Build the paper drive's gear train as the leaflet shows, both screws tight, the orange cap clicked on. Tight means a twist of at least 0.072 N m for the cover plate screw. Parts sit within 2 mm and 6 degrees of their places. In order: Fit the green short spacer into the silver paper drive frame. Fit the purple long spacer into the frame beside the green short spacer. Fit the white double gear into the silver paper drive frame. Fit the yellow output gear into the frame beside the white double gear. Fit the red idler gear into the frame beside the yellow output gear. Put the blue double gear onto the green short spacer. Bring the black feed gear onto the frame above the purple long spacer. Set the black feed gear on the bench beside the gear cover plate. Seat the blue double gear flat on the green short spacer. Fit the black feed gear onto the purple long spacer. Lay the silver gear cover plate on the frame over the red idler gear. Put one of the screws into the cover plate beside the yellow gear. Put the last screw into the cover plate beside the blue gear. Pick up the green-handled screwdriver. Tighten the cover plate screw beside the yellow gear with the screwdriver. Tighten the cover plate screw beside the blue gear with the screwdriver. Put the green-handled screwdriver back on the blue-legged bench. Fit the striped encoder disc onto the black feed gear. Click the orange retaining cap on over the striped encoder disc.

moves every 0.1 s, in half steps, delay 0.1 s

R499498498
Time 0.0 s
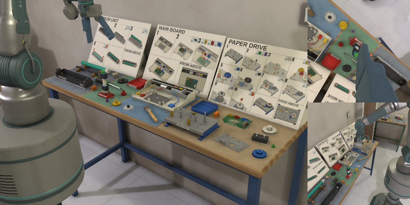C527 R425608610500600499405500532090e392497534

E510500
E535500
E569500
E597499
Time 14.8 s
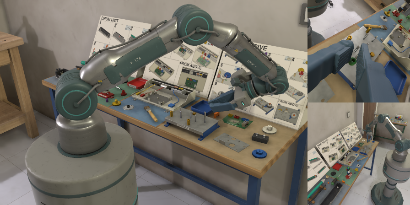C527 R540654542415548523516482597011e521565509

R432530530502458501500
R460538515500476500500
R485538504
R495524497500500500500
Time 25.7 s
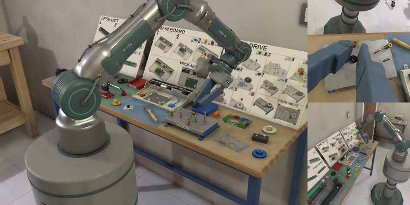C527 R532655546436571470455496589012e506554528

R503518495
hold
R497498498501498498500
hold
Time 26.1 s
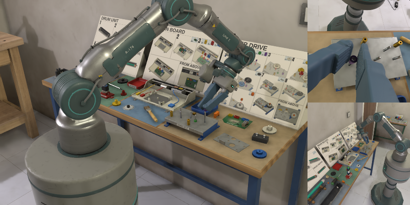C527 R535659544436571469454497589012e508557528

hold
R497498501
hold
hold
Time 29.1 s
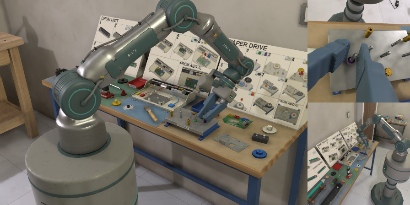C527 R534670545436570470453495588016e511562530

R516438493499486502500
R534456490501472503500
R552478487499458504500
R566490483498446506500
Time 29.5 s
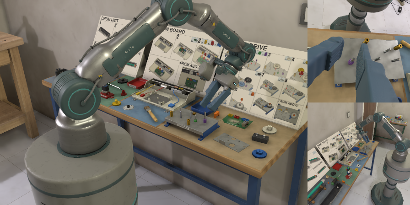C527 R538656544439570463444494583035e508558529

R571496482496440507500
R574498482495440507500
R574498482496440505500
R574498483496440504500
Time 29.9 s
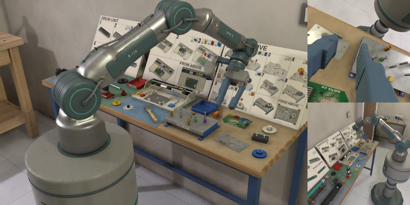C527 R554655540456567440416491553035e511567535

R577496483495440504500
R578498484495440503500
R579504485492438501500
R578512487492438500500
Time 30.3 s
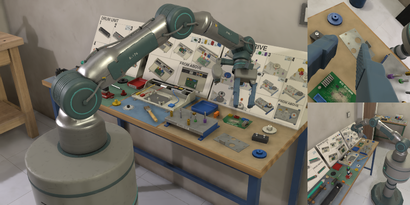C527 R571655537483564425401488513035e510571539

R578524488494440501500
R577534488494440500500
R575540490494440500500
R570538492494444499500
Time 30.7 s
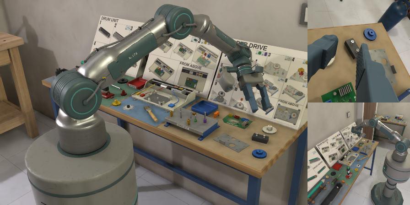C527 R586659534512560421404487475035e510571540

R555530494496456499500
R538522496497468500500
R518510499499482499500
hold
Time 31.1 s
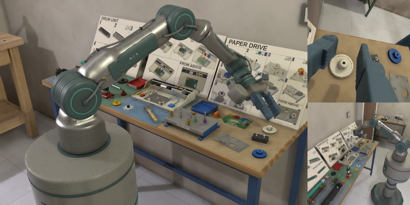C527 R601667533541557429421484441035e511572538

R497498500
hold
hold
hold
R497496497
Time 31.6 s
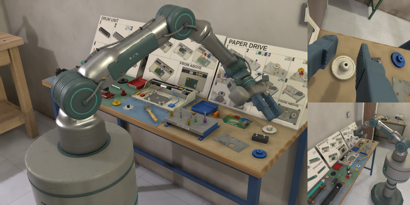C527 R602668533543556430422484439035e511571538

R496496495
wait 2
R499496498
hold
R497504497500500500487
R497520497
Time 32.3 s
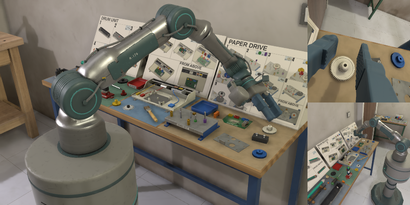C527 R602668532543556430422484439035e511571538

R499528496500500500483
R499526496
R499520498
R497518500
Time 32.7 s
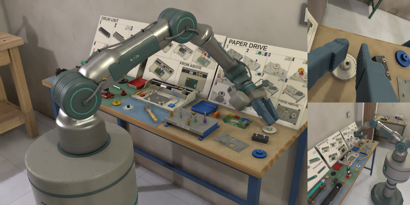C527 R602673532543557430422484439018e512575539

R500514500
R501510502
R501506502
hold
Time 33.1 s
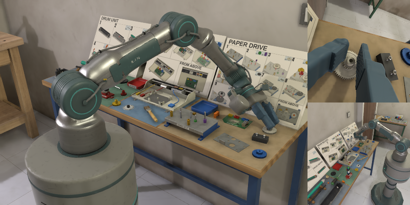C527 R602677532543556430422484439018e513578539

hold
R497496500500500500492
hold
hold
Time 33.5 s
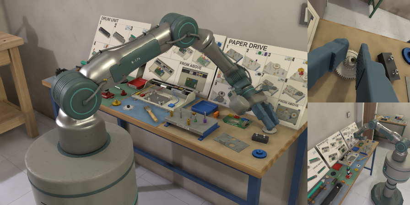C527 R602678532543557430422484439018e513579539

hold
R497498497
hold
hold
R496476498
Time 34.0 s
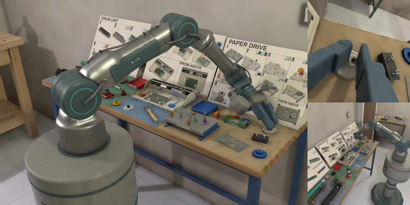C527 R602678532543557430422484439013e513579539

R493454498
R477444504502502499500
R455448509500506500500
R434446515500508500500
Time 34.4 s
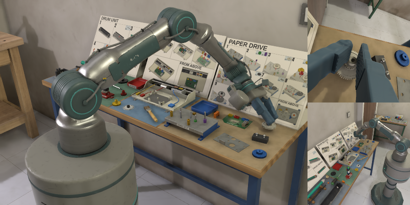C527 R601671532543557430422485440013e511573539

R419444517500512500500
R411440518500512500500
R410444518500512500500
R406452519499514501500
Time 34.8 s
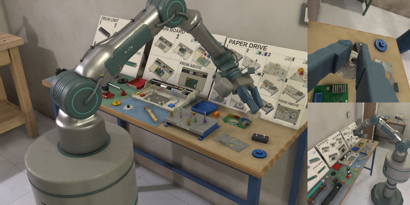C527 R587661536539557427418485444013e502560541

R403464519499514501500
R400480522501514501500
R396492522501516501500
R394498523499516502500
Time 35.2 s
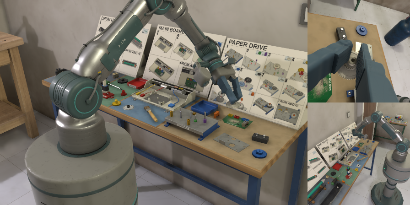C527 R564652541532557424413485453013e492550543

R393498522499516502500
R392498523500516500500
R395500522500516500500
R407516519501514503500
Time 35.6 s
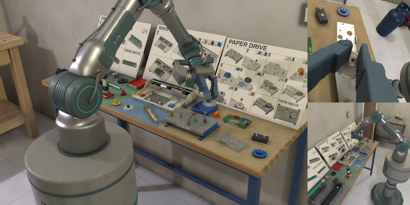C527 R542651546523556421409485462013e483546547

R425530516501512503500
R454538509
R479538504
R493524500
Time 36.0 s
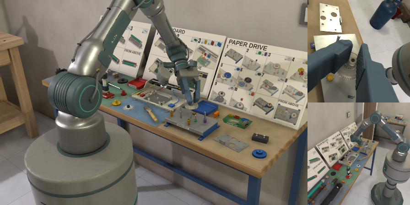C527 R526657550517556419406484469013e479548552

hold
hold
hold
R498500496502500497500
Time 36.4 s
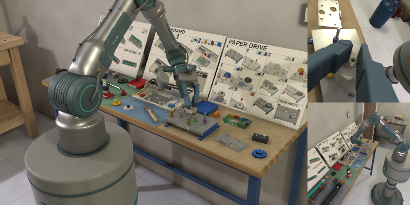C527 R526660550517557419406484469013e480550554

R499506495502500492500
R498510496
R498512499
R498518499
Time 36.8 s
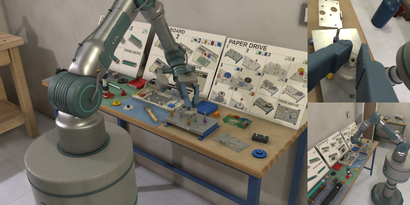C527 R526662550519557420406487469013e479550554

R499524497
R499526497
R496522498
R496512498
